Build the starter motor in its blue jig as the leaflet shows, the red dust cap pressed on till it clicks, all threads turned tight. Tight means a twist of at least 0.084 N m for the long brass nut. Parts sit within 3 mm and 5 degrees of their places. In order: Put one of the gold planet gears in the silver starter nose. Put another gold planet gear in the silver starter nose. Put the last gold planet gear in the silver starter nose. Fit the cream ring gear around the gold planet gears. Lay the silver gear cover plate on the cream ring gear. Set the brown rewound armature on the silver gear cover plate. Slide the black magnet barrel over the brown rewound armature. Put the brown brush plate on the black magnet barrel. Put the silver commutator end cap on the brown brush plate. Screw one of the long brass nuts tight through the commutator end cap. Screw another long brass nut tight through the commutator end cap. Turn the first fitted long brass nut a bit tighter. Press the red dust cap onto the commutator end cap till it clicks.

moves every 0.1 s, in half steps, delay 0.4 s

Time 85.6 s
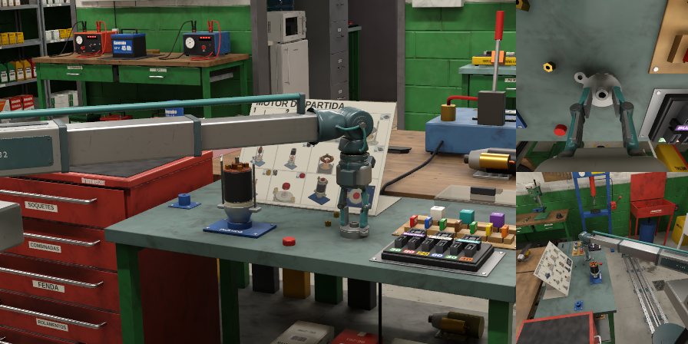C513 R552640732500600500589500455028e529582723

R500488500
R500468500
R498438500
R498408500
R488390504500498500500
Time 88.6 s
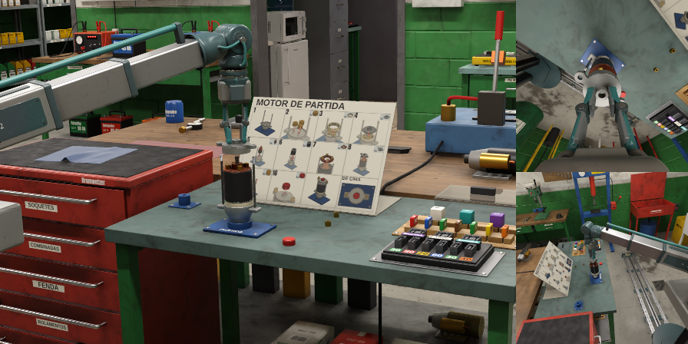C513 R485592750500600500598500519021e465541736

R500522500500502498500
R502534500
R500540500
R500542498
R500538500
R500528500
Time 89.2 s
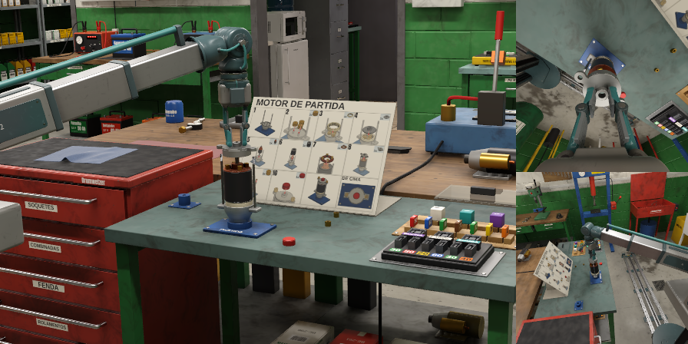C513 R485594750500600500598500519021e465542736

R500514500
hold
hold
R500502500500500500510
hold
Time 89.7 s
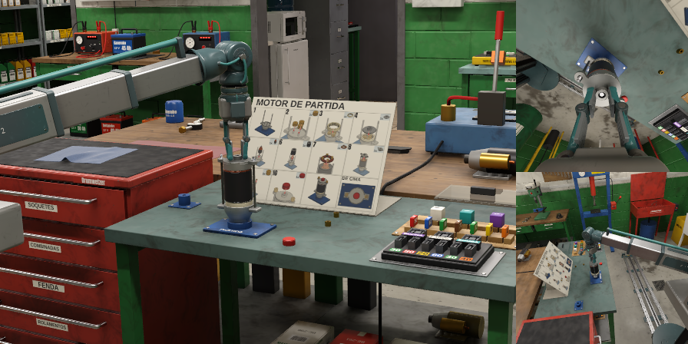C513 R485602749500600500598500518021e464549736

hold
hold
hold
hold
R500488500
R500464500
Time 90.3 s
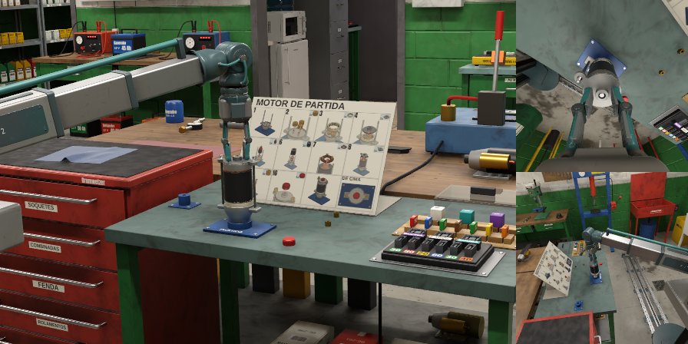C513 R485602749500600500598500518030e464550736

R512446504500502500500
R534440511500506500500
R561466522500510500500
R587510530500514500500
R603550535500518502500
R611572537500520500500
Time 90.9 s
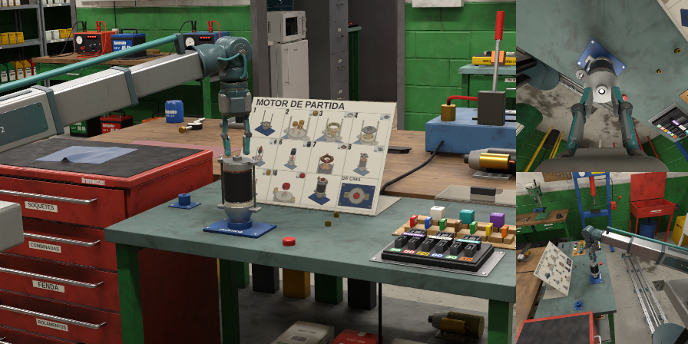C513 R485598750500600500598500518031e465546736

R613580539500520500500
R613580539500518500500
R613582539500518500500
R615582539500518500500
R615582537500520498500
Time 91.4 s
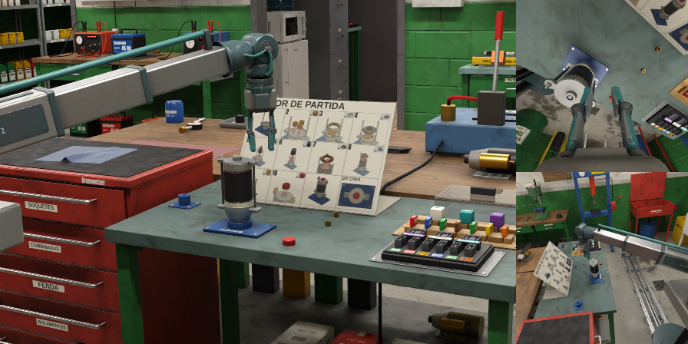C513 R502600755500600500600500508031e482547742

R613582539500520498500
R607584537500518498500
R599588535500516500500
R575584526500512500500
R546576515
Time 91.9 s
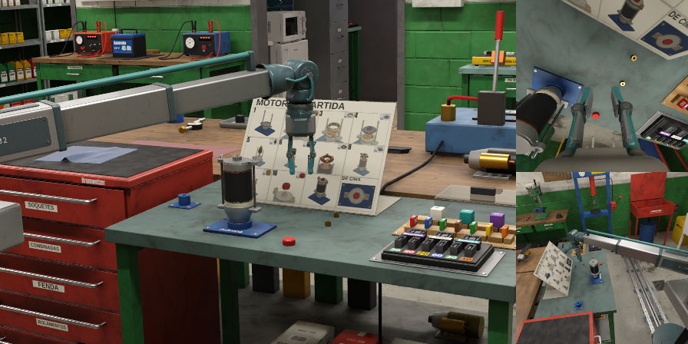C513 R524615763499600500600501496031e505562751

R520556507
hold
hold
hold
hold
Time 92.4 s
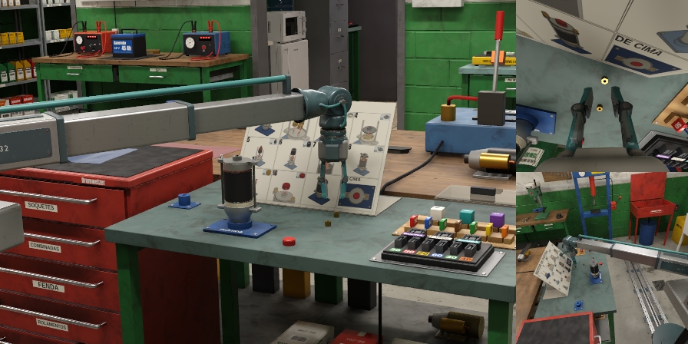C513 R544634770499600500599501484031e523577758

R500514500500502500500
R500528500
R500538500
R500536500
R500526500
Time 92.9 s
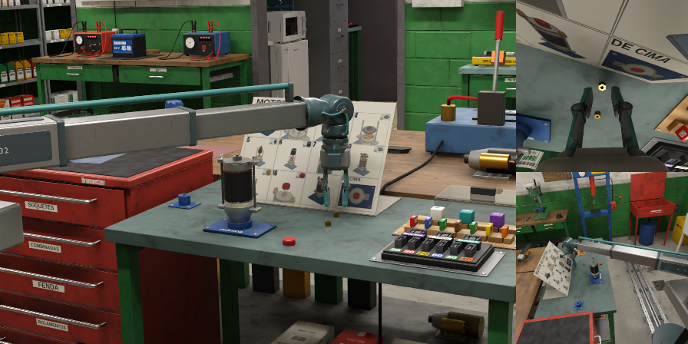C513 R545638770500600500599500484031e523581758

hold
hold
hold
R500500500500502500469
hold
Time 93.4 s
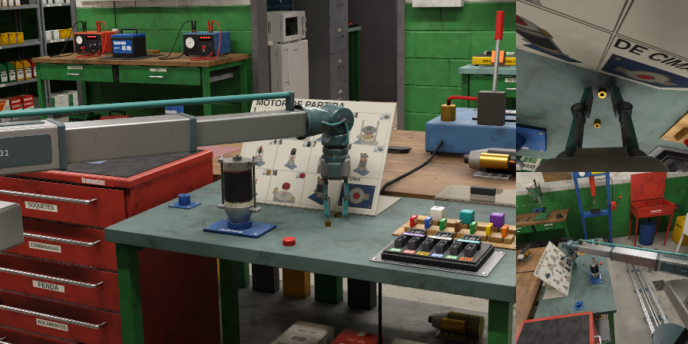C513 R545644770500600500599500483031e523586758

hold
hold
hold
hold
hold
hold
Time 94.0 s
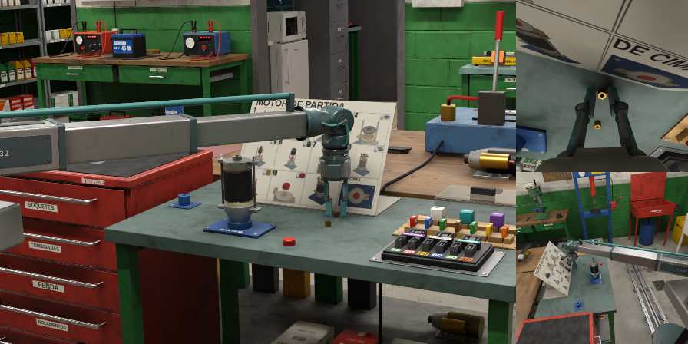C513 R545645770500600500598500482016e524587758

R498488500500498500500
R494468498
R476446495500488500500
R450432489500476500500
R426424484500462500500
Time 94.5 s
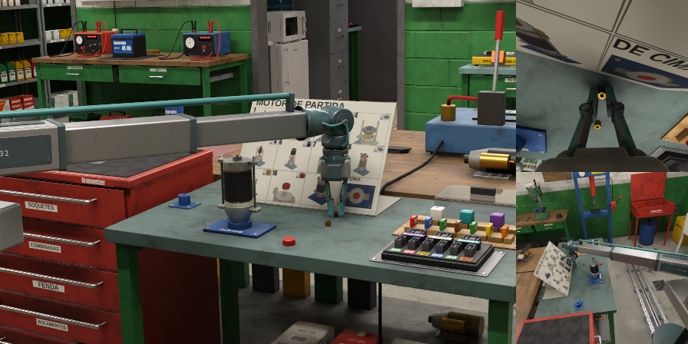C513 R545644770500600500598500482012e523587758

R412420482500456500500
R407422479500452500500
R407422479500452500500
R405422479500452500500
R405420479500452500500
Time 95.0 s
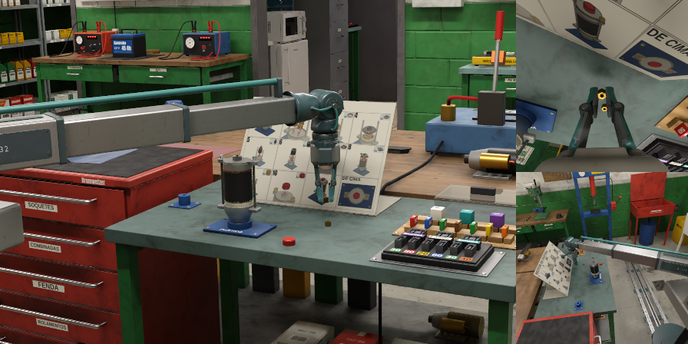C513 R537633768500600500600500497012e517577756

R405420479500452500500
R407420479500452502500
R405420479500452502500
R405420479500452502500
R405422479500452500500
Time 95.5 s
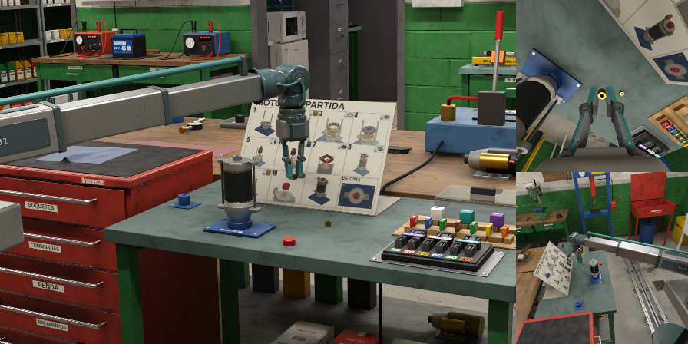C513 R519618764501600500596500527012e498563751

R407422479500452500500
R407422479500452500500
R407420479500452500500
R410432481500452502500
R420452482500454502500
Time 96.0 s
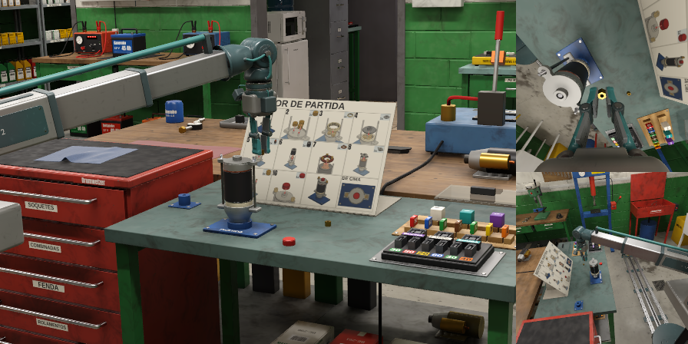C513 R499601760500600500581500559012e479548746

R438488486500458502500
R460532491500466500500
R478560495500478500500
R490568500
R496552500
